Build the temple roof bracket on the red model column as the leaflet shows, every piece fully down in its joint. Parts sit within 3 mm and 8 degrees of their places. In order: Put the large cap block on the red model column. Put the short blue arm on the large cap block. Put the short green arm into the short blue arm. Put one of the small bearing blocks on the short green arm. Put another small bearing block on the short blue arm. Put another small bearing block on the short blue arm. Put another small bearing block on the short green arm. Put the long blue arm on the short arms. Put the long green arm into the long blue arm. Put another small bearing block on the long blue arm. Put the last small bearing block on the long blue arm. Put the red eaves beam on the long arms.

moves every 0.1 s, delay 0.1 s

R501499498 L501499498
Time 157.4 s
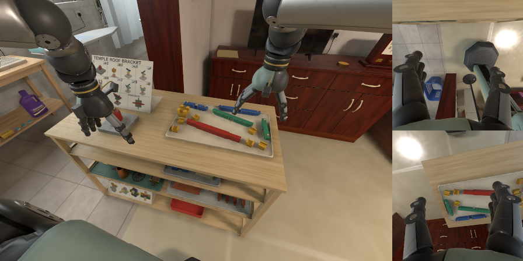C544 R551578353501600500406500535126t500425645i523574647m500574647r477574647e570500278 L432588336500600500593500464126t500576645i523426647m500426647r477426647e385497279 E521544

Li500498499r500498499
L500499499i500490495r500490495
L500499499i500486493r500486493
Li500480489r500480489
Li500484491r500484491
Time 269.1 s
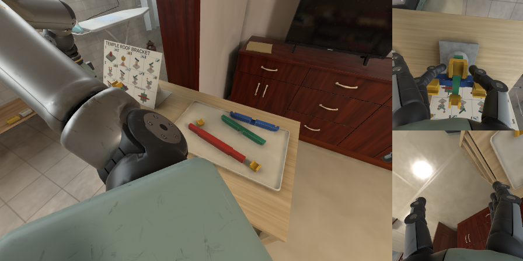C548 R623576283500600499457501590126t500425645i523574647m500574647r477574647e585498215 L390602392503600499411503546045t500532645i523399631m500469646r477401632e412510321 E565548

L502480499
L505478498500502500500t500496500i500498498m500503501r500496497
L512481498500503499500t500494500m500504501
L522489499500505499500
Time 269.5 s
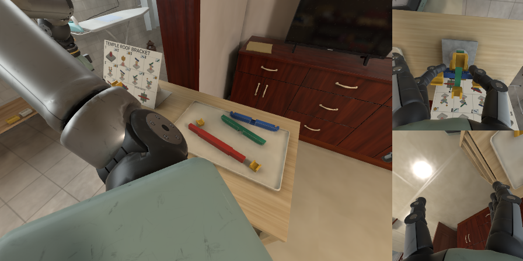C548 R623576283500600500457501590126t500425645i523574647m500574647r477574647e585498215 L392594392503600499413503548041t500530645i523400631m500471647r477399631e414506321 E565548

L531494499501508499500t500499500m500501500
L540497499501510499500t500494498i500499499m500509497r500501501
L547499499501511498500t500499500i500498498m500502500r500500499
L551499499501512498500t500496499m500505499r500501500
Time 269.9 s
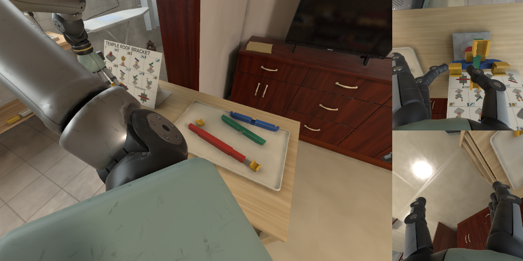C548 R623576283500600499457501590126t500425645i523574647m500574647r477574647e585498216 L409593392504600500420504560031t500525644i523401632m500477646r477398630e414503317 E565548

L553499499500513498500t500501500i500496496m500499501r500500499
L553501499500513498500r500496496
L553505499500513498500r500496496
L552508500501512498500
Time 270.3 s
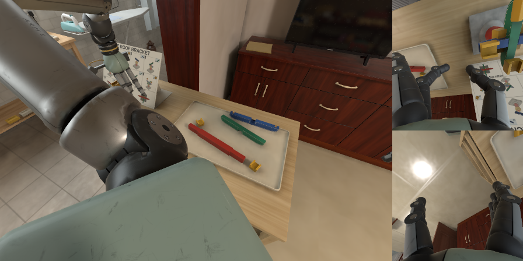C548 R623576283500600499457501590126t500425645i523574647m500574647r477574647e585498216 L433594392506600499434505575032t500526644i523400632m500476646r477401632e415503319 E565548

L552511499501512498500m500499500r500496496
L552512499500512498500r500496496
L553512499500513498500r500496496
L552512499500513498500e509513526
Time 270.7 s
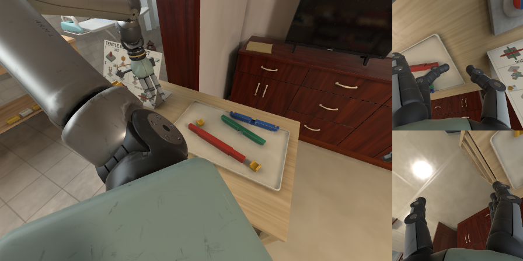C548 R623576283500600500457501590126t500425645i523574647m500574647r477574647e585498216 L453599392508600498447506585033t500526644i523400632m500476646r477401633e417505325 E565548

L551512499500512498500
L551512500500512498500
L552513499500513498500r500496496
L552512499500512498500
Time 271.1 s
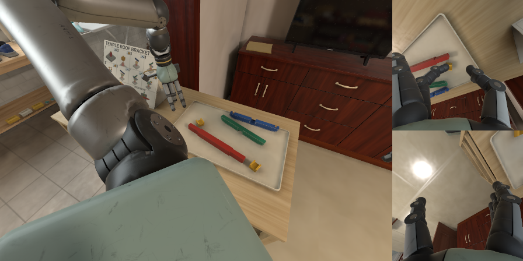C548 R623576283500600500457501590126t500425645i523574647m500574647r477574647e585498215 L479605392510599496467507594033t500526644i523400632m500475646r477402633e424511339 E565548

L553512499500512498500
L552512499500513498500
L551513498499513498500r500496496
L548511499500511498500
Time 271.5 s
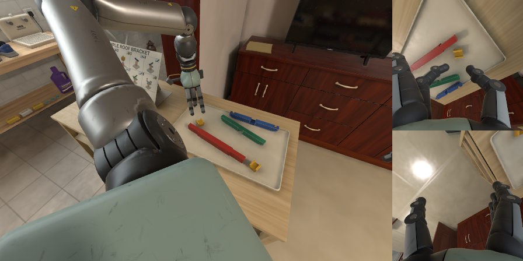C548 R622576283500600500457501590126t500425645i523574647m500574647r477574647e585498215 L502611392511599493486509599033t500526644i523400632m500475646r477402633e436520353 E565548

L542510499500510498500
L538508499500509499500r500494494
L533507498500508499500
L529507498500507499500e527506512
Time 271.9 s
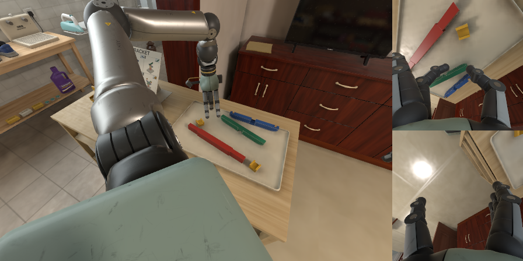C548 R622576283500600500457501590126t500425645i523574647m500574647r477574647e585498215 L519615391512599491500509600033t500526644i523400632m500475646r477401633e447530362 E565548

L528506500500507499500r500496496e529487506
L530505499500507498500e535475502
L538507499500509498500e545473501
L546509499500511498500
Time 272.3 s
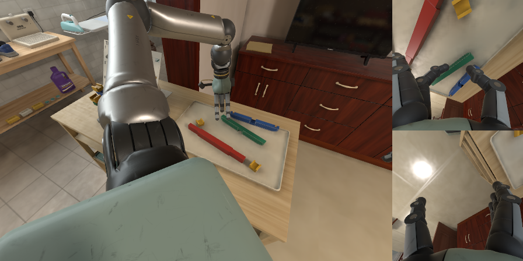C548 R622576283500600500457501590126t500425645i523574647m500574647r477574647e585498215 L533619392512599489511510599033t500526644i523400632m500475646r477401633e463521364 E565548

L551511499499512498500
L553512499499513498500r500496496
L552512499499513498500
L549511498500512498500
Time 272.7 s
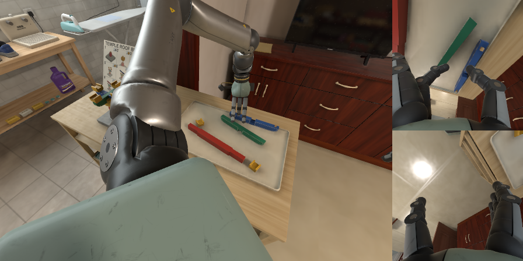C548 R622576283500600499457501590126t500425645i523574647m500574647r477574647e584498215 L555625392511598484529512595033t500526644i523400632m500475646r477402633e488519364 E565548

L544509498500510498500
L537507499500509498500r500496496
L530505499500507499500
L523504499500506499500
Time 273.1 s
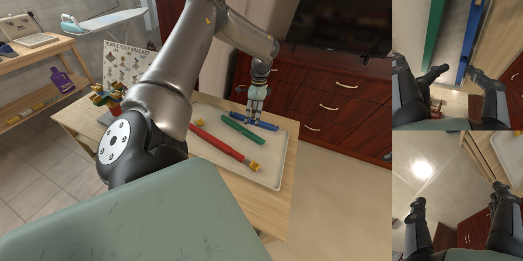C548 R622576283500600500457501590126t500425645i523574647m500574647r477574647e584498215 L572629391510598482542512590033t500526644i523400632m500475646r477402633e507524361 E565548

L516502499500504499500
L509501499500502499500r500496496
L504499498
hold
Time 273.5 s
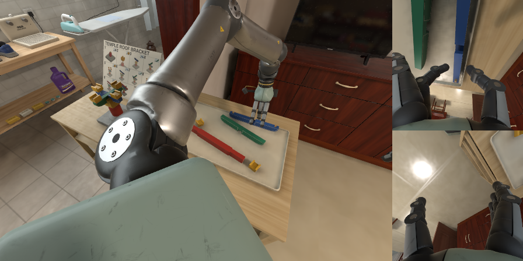C548 R622576283500600500457501590126t500425645i523574647m500574647r477574647e584498215 L577630391510598481546512588033t500526644i523400632m500475646r477402633e512526359 E565548

hold
L499499499r500496496
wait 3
L498498500
Lr500496496
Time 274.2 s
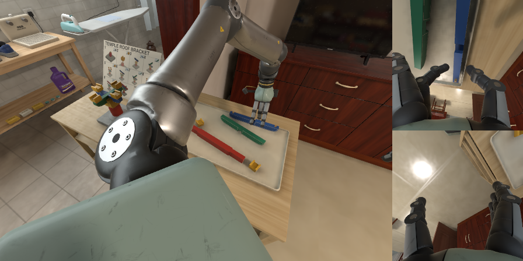C548 R622576283500600500457501590126t500425645i523574647m500574647r477574647e584498215 L577630391510598481546512588033t500526644i523400632m500475646r477403634e512526359 E565548

hold
L500499498
hold
L499500498r500496497
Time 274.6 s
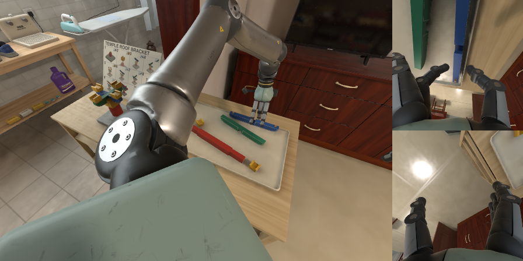C548 R622576283500600500457501590126t500425645i523574647m500574647r477574647e584498215 L577630392510598481546512588033t500526644i523400632m500475646r477403634e512526359 E565548

L498502498
L498505498
L498510497r500496496
L497513497
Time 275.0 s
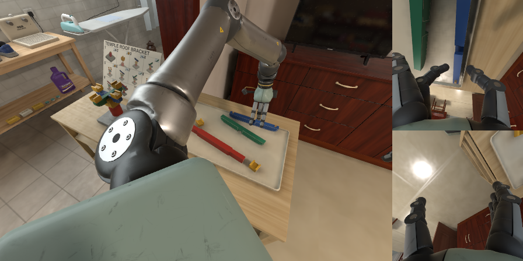C548 R622576283500600500457501590126t500425645i523574647m500574647r477574647e584498215 L577632391510598481546512588033t500526644i523400632m500475646r477401632e512527360 E565548

L498514498r500496497
L499513498t500498500i500497497m500503500
L499510498t500494500m500506500
L499507499t500491500m500510500
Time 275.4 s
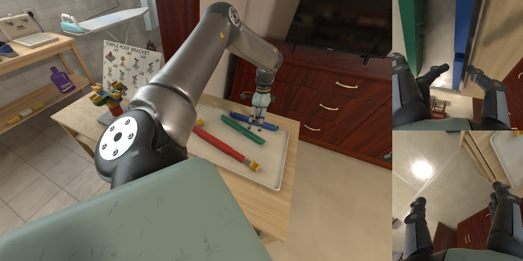C548 R622576283500600500457501590126t500425645i523574647m500574647r477574647e584498215 L576639391510598481546512588031t500526644i523401632m500476646r477398630e512530361 E565548

L500503499t500499500i500497497m500503499r500500499
L500501499t500490497i500499499m500516494r500504503
Lt500499500i500496497m500502500r500500501
Lt500499501m500499502
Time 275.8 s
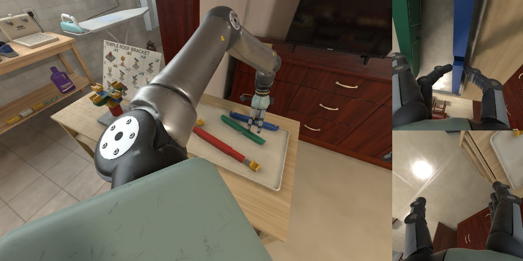C548 R622576283500600500457501590126t500425645i523574647m500574647r477574647e584498215 L576641391510598481546512588019t500520644i523401633m500484645r477399630e513531361 E565548

Lt500491497i500497498m500512495r500501501
Lt500480491i500502502m500530484r500505504
Lt500473486i500506505m500539475r500506505
Lt500475487i500508507m500536478r500506505
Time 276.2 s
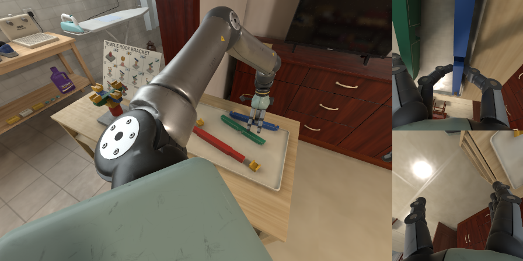C548 R622576283500600500457501590126t500425645i523574647m500574647r477574647e584498215 L576641391510598481546512588014t500518644i523400631m500486645r477401632e513531361 E565548

L499498498t500473486i500508506m500537477r500506505
Li500507505r500507505
Lr500507504
Li500502501r500507504
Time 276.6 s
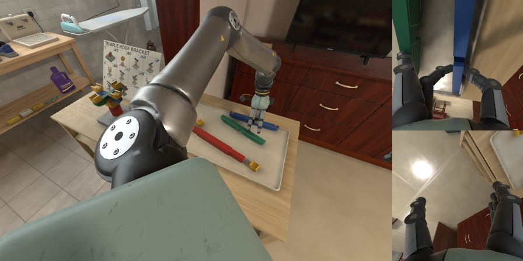C548 R622576283500600500457501590126t500425645i523574647m500574647r477574647e584498215 L576641391510598481546512588013t500517643i523409639m500486645r477408638e513531361 E565548

Li500501501r500507504
Lr500507504
Lr500507504
L499498499r500507503
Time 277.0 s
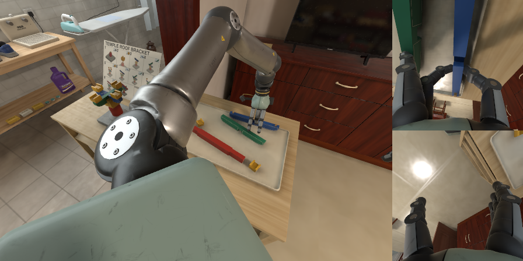C548 R622576283500600500457501590126t500425645i523574647m500574647r477574647e584498215 L576641391510598481546513588013t500517643i523410639m500486645r477416642e513531361 E565548

L499494499
L499487499
L499477498
L496472498
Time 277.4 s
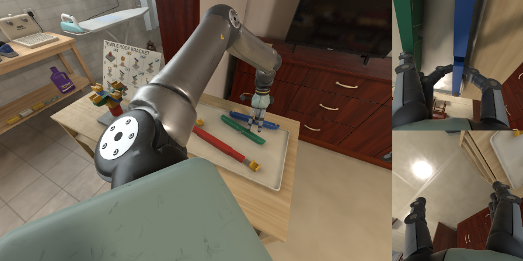C548 R622576283500600499457501590126t500425645i523574647m500574647r477574647e584498215 L576637391510598481546512588013t500517643i523411640m500486645r477422645e511528360 E565548

L490472499
L481476500
L470480501
L460483502
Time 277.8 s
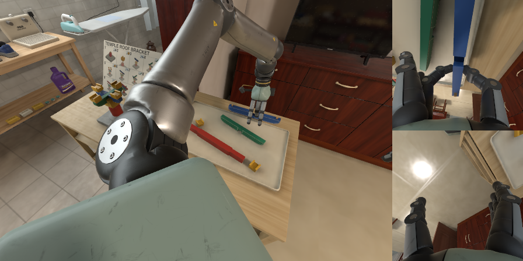C548 R622576283500600500457501590126t500425645i523574647m500574647r477574647e584498215 L572627391510598482546512588013t500517643i523411640m500486645r477422645e506522361 E565548

L452484503501501501500
L448484503
L447483502
L447483502
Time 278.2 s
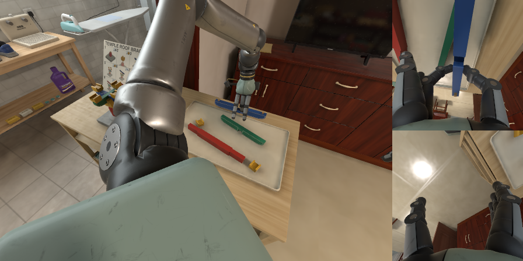C548 R622576283500600499457501590126t500425645i523574647m500574647r477574647e584498215 L550620393510598482547511588013t500517643i523411640m500486645r477422645e483514362 E565548

L447483503501500501500
L446483503
L446483502
L446483502
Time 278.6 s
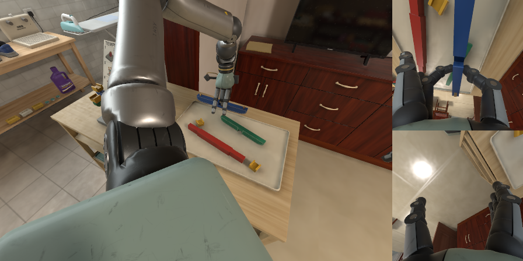C548 R622576283500600500457501590126t500425645i523574647m500574647r477574647e584498215 L527613394510598483547510588013t500517643i523411640m500486645r477422645e462511359 E565548

L446483503e469488485
L445482503
L445482503501500501500
L446483502
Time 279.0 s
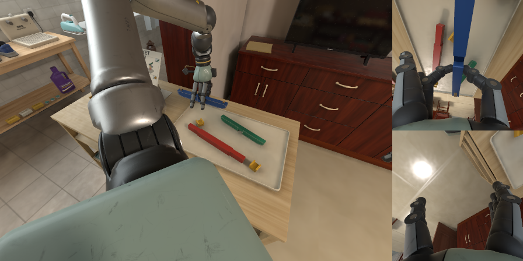C548 R622576283500600499457501590126t500425645i523574647m500574647r477574647e585498215 L507608396510598483547510588013t500517643i523411640m500486645r477422645e451507353 E565548

L447483502
L447483503
L447483503501500501500
L447483502
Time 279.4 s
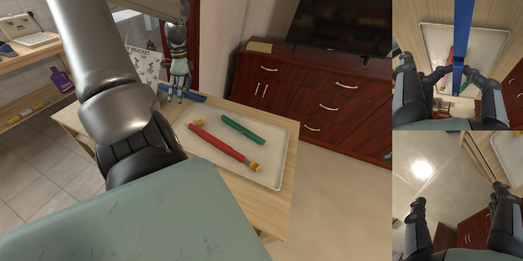C548 R622576283500600500457501590126t500425645i523574647m500574647r477574647e585498215 L484601398510598484547509588013t500517643i523411640m500486645r477422645e441501344 E565548

L447483502
L448483502
L447483502501500501500
L447484502
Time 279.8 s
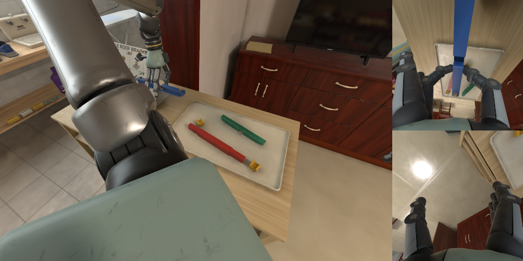C548 R622576283500600500457501590126t500425645i523574647m500574647r477574647e585498215 L458593400510598485547509588013t500517643i523411640m500486645r477422645e437495335 E565548

L446487502
L446491502
L446495502501500501500
L446497502
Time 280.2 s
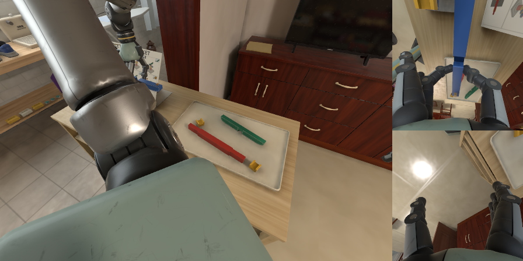C548 R623576283500600500457501590126t500425645i523574647m500574647r477574647e585498215 L435589401510599486547508588013t500517643i523411640m500486645r477422645e437494334 E565548

L447499502
L451499502
L457499502
L464501501501500501500
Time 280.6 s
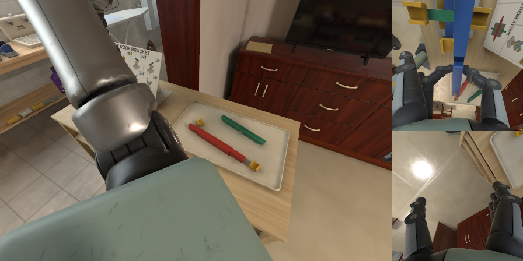C548 R623576283500600500457501590126t500425645i523574647m500574647r477574647e585498215 L413589403510599486547508588013t500517643i523411640m500486645r477422645e436498338 E565548

L473504500
L481505499
L488505499
L494504499
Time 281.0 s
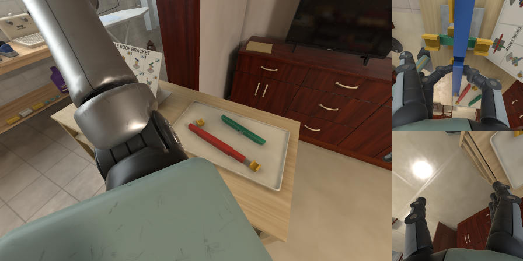C548 R623576283500600500457501590126t500425645i523574647m500574647r477574647e585498215 L402591404509599487547507588013t500517643i523411640m500486645r477422645e435502341 E565548

L498502499m500536478
L500501499
L500500498
hold
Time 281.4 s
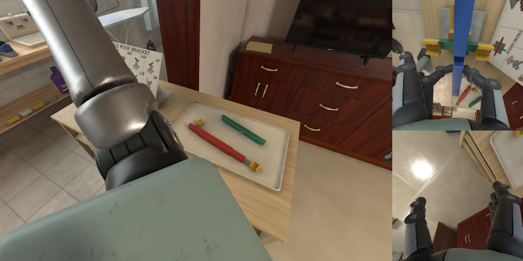C548 R623576283500600500457501590126t500425645i523574647m500574647r477574647e585498215 L401592404509599487547507588013t500517643i523411640m500486645r477422645e434503341 E565548

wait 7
L500499498
hold
hold
hold
L499500497
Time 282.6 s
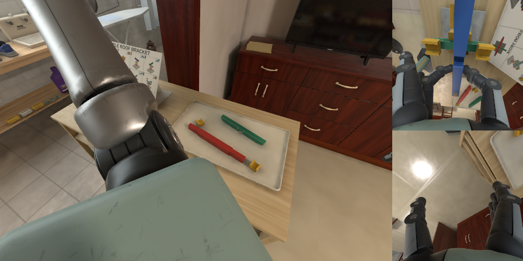C548 R623576283500600500457501590126t500425645i523574647m500574647r477574647e585498215 L401593404509599487547507588013t500517643i523411640m500486645r477422645e434503340 E565548

L499502496
L500503496
L500503496
L500503497
